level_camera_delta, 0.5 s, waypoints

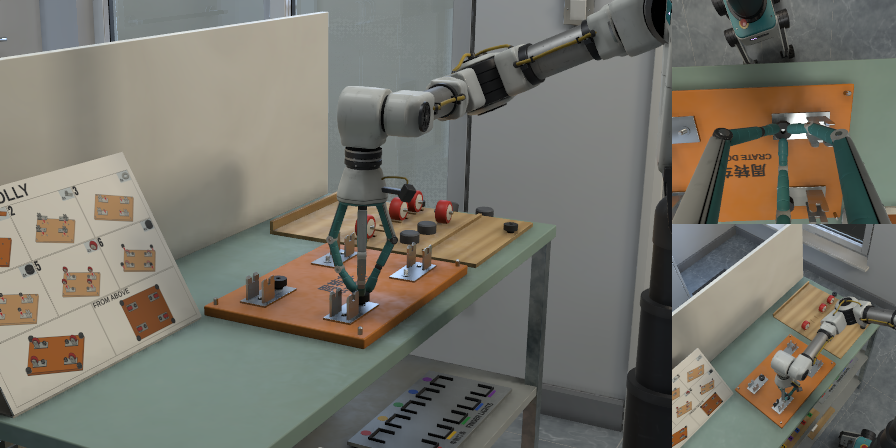R 43 582 1671, -1 100 0, -87 -1 -48, 15, tips 0 -15 200, 11 5 199, -13 6 199. Base. Camera 636, 0 27 96, 100 0 0

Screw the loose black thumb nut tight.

R501506501499659499505t500500499i501507502m500501501 B500500500
